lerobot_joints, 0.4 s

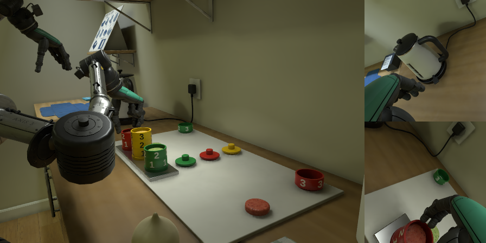R joints 43 70 -20 129 59 -89 48, 468 -282 91, 0 0 -100, 100 -9 0, 58, tips 14 10 124, 24 83 125, 6 83 125, -10 43 56, -22 41 51. L joints 122 29 -74 107 81 -102 75, 453 21 272, 0 0 -100, -100 0 0, 96, tips 15 12 123, 21 -106 124, 4 -106 125, -13 -107 122, -28 -104 102. Torso joints 223. Base. Camera -148 -856 305, 83 51 -24, 51 -86 -4
{"right_j1.pos": 43.4, "right_j2.pos": 70.2, "right_j3.pos": -19.8, "right_j4.pos": 129.3, "right_j5.pos": 58.7, "right_j6.pos": -88.8, "right_j7.pos": 47.7, "right_grip.pos": 60, "right_thumb_x.pos": 14.1, "right_thumb_y.pos": 10.0, "right_thumb_z.pos": 124.3, "right_index_x.pos": 24.0, "right_index_y.pos": 83.2, "right_index_z.pos": 125.4, "right_middle_x.pos": 5.6, "right_middle_y.pos": 82.8, "right_middle_z.pos": 125.2, "right_ring_x.pos": -10.1, "right_ring_y.pos": 42.9, "right_ring_z.pos": 56.1, "right_little_x.pos": -21.9, "right_little_y.pos": 41.5, "right_little_z.pos": 50.7, "left_j1.pos": 121.5, "left_j2.pos": 29.0, "left_j3.pos": -73.5, "left_j4.pos": 106.5, "left_j5.pos": 80.7, "left_j6.pos": -102.5, "left_j7.pos": 74.7, "left_grip.pos": 100, "left_thumb_x.pos": 15.1, "left_thumb_y.pos": 12.0, "left_thumb_z.pos": 123.1, "left_index_x.pos": 21.1, "left_index_y.pos": -105.7, "left_index_z.pos": 124.2, "left_middle_x.pos": 4.0, "left_middle_y.pos": -106.2, "left_middle_z.pos": 125.3, "left_ring_x.pos": -12.5, "left_ring_y.pos": -106.9, "left_ring_z.pos": 121.6, "left_little_x.pos": -28.1, "left_little_y.pos": -104.4, "left_little_z.pos": 102.2, "t1.pos": 222.6, "forward.pos": 0.0, "left.pos": 0.0, "turn_left.pos": 0.0}

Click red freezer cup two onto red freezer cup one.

{"right_j1.pos": 35.5, "right_j2.pos": 76.9, "right_j3.pos": -16.2, "right_j4.pos": 134.8, "right_j5.pos": 59.6, "right_j6.pos": -83.9, "right_j7.pos": 52.0, "right_grip.pos": 62, "right_thumb_x.pos": 14.8, "right_thumb_y.pos": 9.2, "right_thumb_z.pos": 124.3, "right_index_x.pos": 24.0, "right_index_y.pos": 83.2, "right_index_z.pos": 125.4, "right_middle_x.pos": 6.7, "right_middle_y.pos": 83.7, "right_middle_z.pos": 125.2, "right_ring_x.pos": -10.0, "right_ring_y.pos": 40.6, "right_ring_z.pos": 64.6, "right_little_x.pos": -21.1, "right_little_y.pos": 39.6, "right_little_z.pos": 58.3, "left_j1.pos": 121.5, "left_j2.pos": 29.0, "left_j3.pos": -73.6, "left_j4.pos": 106.4, "left_j5.pos": 80.7, "left_j6.pos": -102.4, "left_j7.pos": 74.7, "left_grip.pos": 100, "left_thumb_x.pos": 15.1, "left_thumb_y.pos": 12.0, "left_thumb_z.pos": 123.1, "left_index_x.pos": 21.1, "left_index_y.pos": -105.7, "left_index_z.pos": 124.2, "left_middle_x.pos": 4.0, "left_middle_y.pos": -106.2, "left_middle_z.pos": 125.3, "left_ring_x.pos": -12.5, "left_ring_y.pos": -106.9, "left_ring_z.pos": 121.6, "left_little_x.pos": -28.1, "left_little_y.pos": -104.4, "left_little_z.pos": 102.2, "t1.pos": 222.6, "forward.pos": 0.1, "left.pos": 0.1, "turn_left.pos": 0.0}
